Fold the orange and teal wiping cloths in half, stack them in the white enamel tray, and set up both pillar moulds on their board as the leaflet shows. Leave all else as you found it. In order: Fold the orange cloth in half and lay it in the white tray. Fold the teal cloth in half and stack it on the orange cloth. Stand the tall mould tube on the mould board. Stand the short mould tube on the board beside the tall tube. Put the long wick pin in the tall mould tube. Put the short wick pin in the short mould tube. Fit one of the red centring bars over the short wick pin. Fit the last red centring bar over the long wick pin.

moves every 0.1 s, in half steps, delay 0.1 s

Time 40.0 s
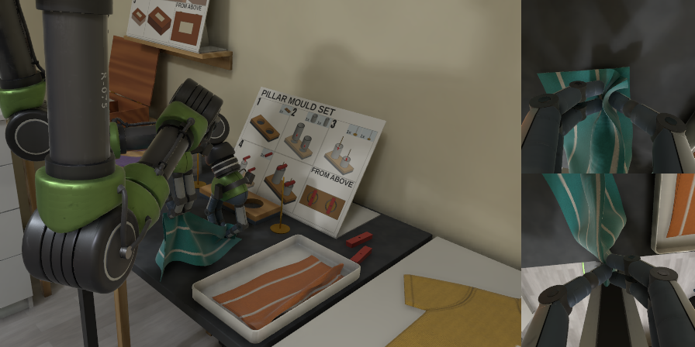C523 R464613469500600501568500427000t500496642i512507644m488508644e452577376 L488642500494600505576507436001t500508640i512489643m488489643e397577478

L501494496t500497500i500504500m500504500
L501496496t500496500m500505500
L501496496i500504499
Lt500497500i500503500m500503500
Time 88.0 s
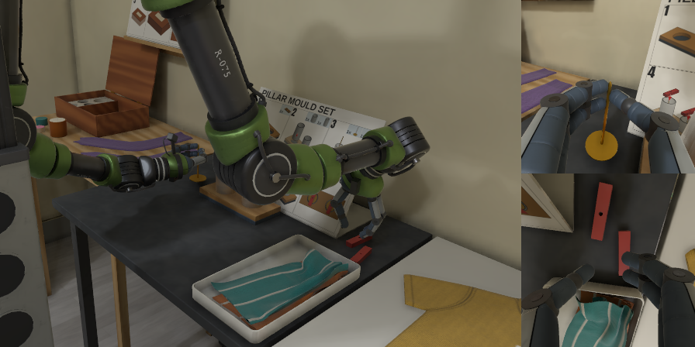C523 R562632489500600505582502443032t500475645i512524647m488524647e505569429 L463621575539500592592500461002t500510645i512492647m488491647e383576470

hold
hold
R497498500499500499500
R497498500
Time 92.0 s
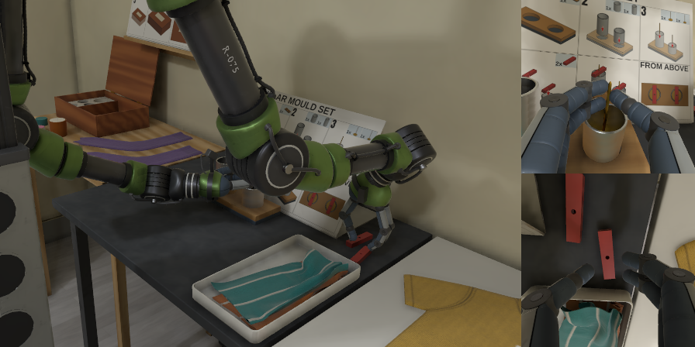C523 R564635487501600499581499441032t500475645i512524647m488524647e506568430 L501623537580501560560497420002t500510645i512492647m488491647e383577479

hold
hold
R499518499
R497536500501500499500t500504500i500495500m500495500 Lt500499500i500501500m500501500
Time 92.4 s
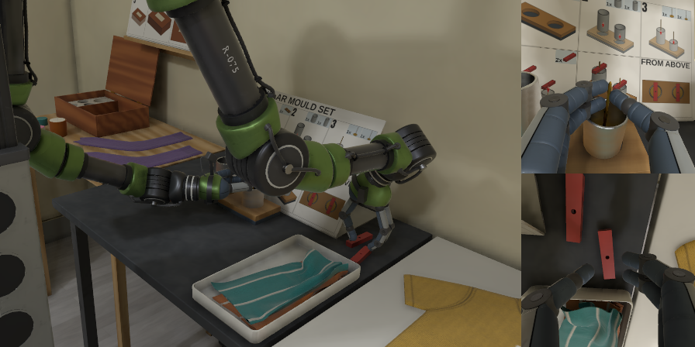C523 R564635487501600499581499441032t500475645i512524647m488524647e506568430 L501623537580501560560497420002t500510645i512492647m488491647e383577480

R497548500t500505500i500494500 Lt500501500i500499500m500499500
R497546500t500505500i500494500m500494500 L496498496t500502500i500498500m500498500
R499532499t500505500i500494500m500494500 L481496485t500504500i500496500m500496500
Rt500505500i500494500m500494500 L464492474t500500499i500500499m500499500
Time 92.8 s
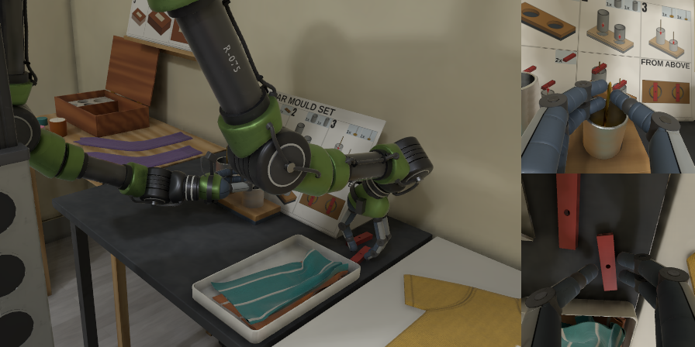C523 R563643487501600499581499441020t500481645i512518647m488518647e507568431 L500623537580501560560497420005t500512646i512490647m488489647e383577479

Rt500505500i500494500m500494500 L453488463t500505500i500494500m500494500
Rt500501500i500494500m500494500 L450484457t500513500i500486500m500487500
Rt500504498i500496498m500496498 L447470443t500514500i500485500m500487500
Rt500512495i500491496m500492496 L449456432i500490500
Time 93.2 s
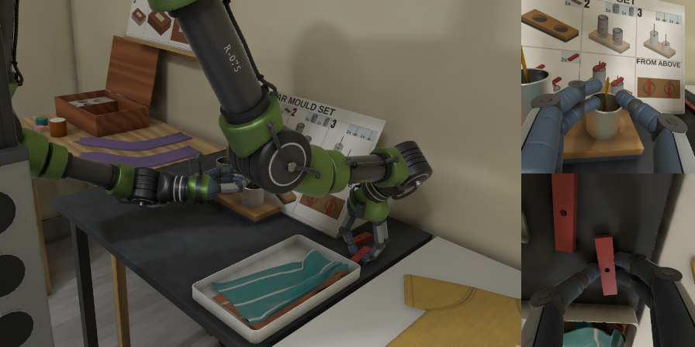C523 R564643487501600500581499441015t500482646i512514648m488514647e507567431 L493621530580502560560497420026t500523645i512479647m488479647e374575475

R497496500t500519491i500487493m500487494 L455450432t500504500
R497488500t500520491i500486493m500486494 L468456444
R499474499i500485494 L481470465
R499466499t500518493
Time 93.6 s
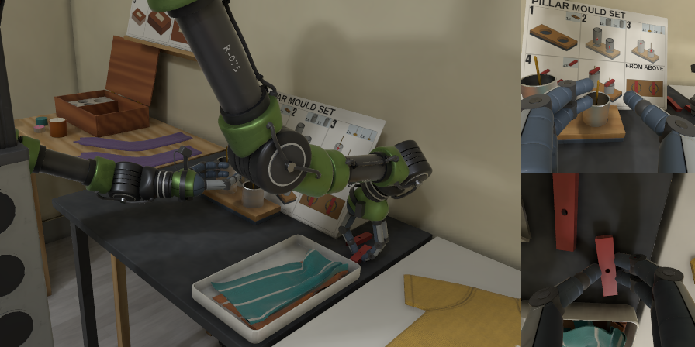C523 R563642487501600499581499441012t500485644i512514646m488514646e506568430 L487614521580502560560497420035t500527645i512475647m488475647e362571473

R500472500i500485494 L496494493
R500482500
hold
R499496499
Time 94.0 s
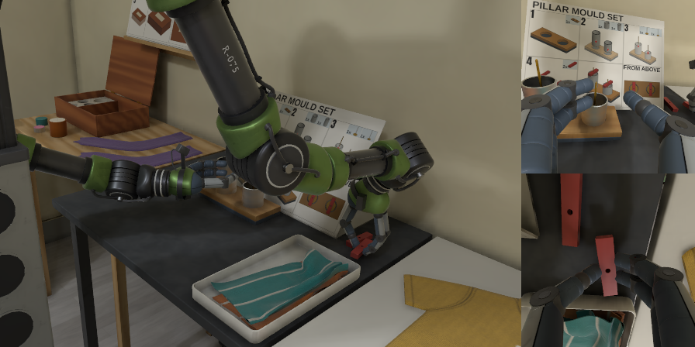C523 R564639487501600499581499441012t500485645i512514647m488514646e506568430 L487613520580502560560497420035t500527645i512475647m488475647e361571473

hold
hold
R487476507
R476452519500502500500
R450430541500504500500
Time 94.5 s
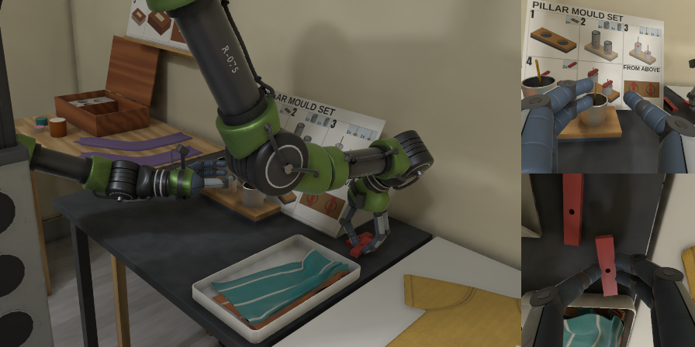C523 R562636488501600499581499441012t500485645i512514647m488514646e505569430 L487613520580502560560497420035t500527645i512475647m488475647e361571473

R428422558499506501500
R405426573499508501500
R397432581497508500500
R391440584497508500500
